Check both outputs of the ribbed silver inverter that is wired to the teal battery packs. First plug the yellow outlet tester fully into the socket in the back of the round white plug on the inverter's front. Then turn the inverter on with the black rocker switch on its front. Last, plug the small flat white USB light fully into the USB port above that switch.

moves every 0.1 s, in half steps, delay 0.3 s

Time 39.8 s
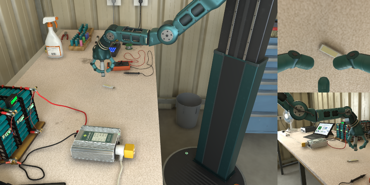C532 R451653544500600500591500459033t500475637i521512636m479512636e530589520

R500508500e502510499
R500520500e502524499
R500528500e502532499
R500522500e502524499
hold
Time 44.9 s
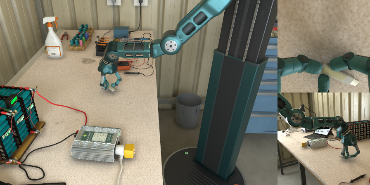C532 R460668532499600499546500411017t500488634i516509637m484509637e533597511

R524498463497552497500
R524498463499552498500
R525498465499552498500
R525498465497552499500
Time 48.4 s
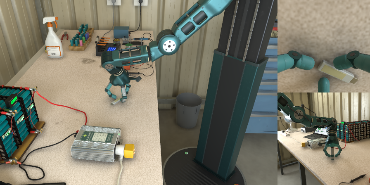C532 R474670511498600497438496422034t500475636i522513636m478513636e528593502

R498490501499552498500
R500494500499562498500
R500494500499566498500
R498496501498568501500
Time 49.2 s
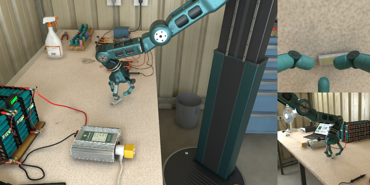C532 R474667511497600499400496492034t500475636i522513636m478513636e519584507

R504500500499568496500
R503500501498568494500
R503500501498568494500
R501500502499568496500
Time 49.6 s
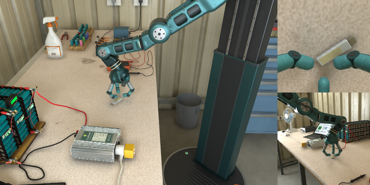C532 R474667511498600500409498541034t500475636i522513636m478513636e520584511

R500500500499568498500
R500500500500562500500
R502500499500552500500
R502500499500538500500
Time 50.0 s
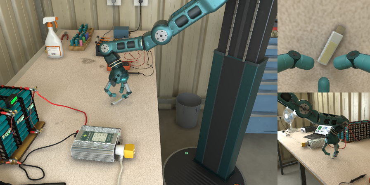C532 R474667511500600499435501576034t500475636i522513636m478513636e524589515

R500500500500524500500
R500502500500512500500
hold
R500500500
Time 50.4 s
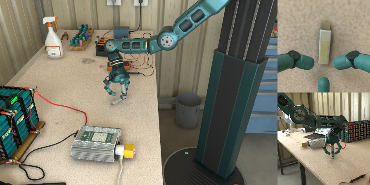C532 R474667511501600500461501592034t500475636i522513636m478513636e530594516

hold
R500498500
R500490500e502492499
R500478500e502478499
R500472500e500470500
R502478499e500476500
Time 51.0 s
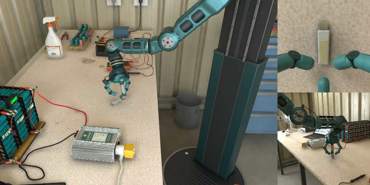C532 R474666511501600500461501592034t500475636i522513636m478513636e530594516

hold
hold
hold
hold
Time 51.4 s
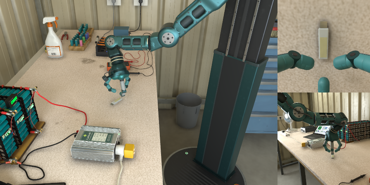C532 R474662511500600500461501592034t500475636i522513636m478513636e530589516

hold
R500512500
R499524498501500502500
R499534498
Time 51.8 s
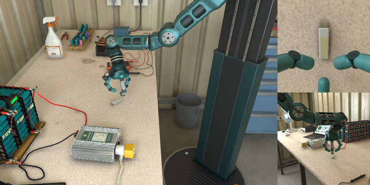C532 R474662511501600500461501592034t500475636i522513636m478513636e530590516

R499536498
R499530498
R499522498
R498512501
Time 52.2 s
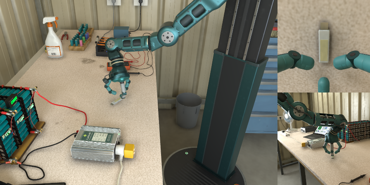C532 R474667511500600500461500592034t500475636i522513636m478513636e528588516

R500508500
hold
hold
hold
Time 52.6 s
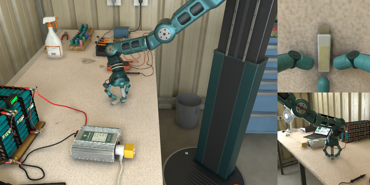C532 R474672511500600500461500592034t500475636i522513636m478513636e526585516

hold
Rt500505500i496498500m504498500
hold
Ri496498500m504498500
Rt500503500i496498500m504498500
Ri496498500m504498500
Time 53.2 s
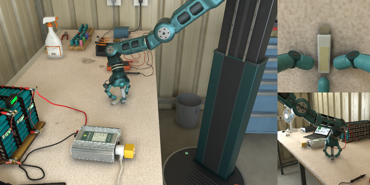C532 R474672511500600500461500592030t500477636i520512636m480512636e526585516

Rt500503500i496498500m504498500
Rt500503500i496498500m504497500
Rt500499500i500500499m504498500
Ri500500499m504497500
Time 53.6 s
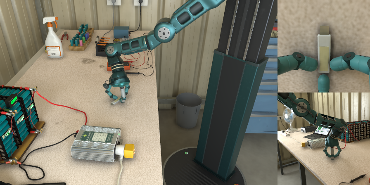C532 R474672511500600500461500592020t500481636i516509637m485509636e526585516

Rt500501500i498499499m501500500
Rt500504498i495497497m503498497
Rt500507497i492495495m506497495
R499496498500502500500i491495495
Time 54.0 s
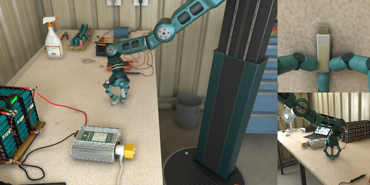C532 R474672511500600500461500592018t500480636i516509636m488507637e526585516

R500488496t500507496
R504476483502506499500i491495494
R510462464501512497500i490494493
R516452440500518496500t500507495m504498498
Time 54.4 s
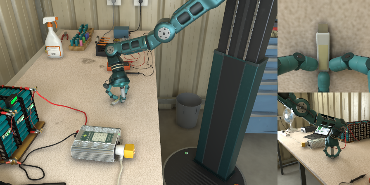C532 R474671511500600500462500592016t500481637i516509637m490506635e527586516

R521450421500524494500t500508494i489493492
R526454411500528494500t500509494i488493491m505497497
R524460407500530494500
R523466405502528493500i488492491
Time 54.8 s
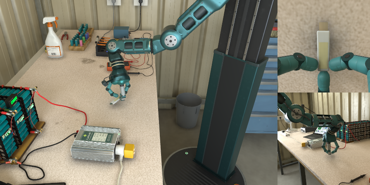C532 R476663502502600500471500596015t500481637i516509637m491505634e536595510

R525470403502528493500
R524474401500528496500
R526480400500528496500m504498498
R526484400502528495500
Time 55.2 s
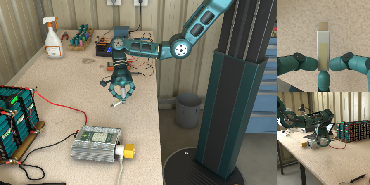C532 R483654479507600501494500600015t500481637i516509637m491505634e543600501

R526490400502528493500t500509493i488492490
R526494400502530493500
R525496398502530495500
R525500398504530494500
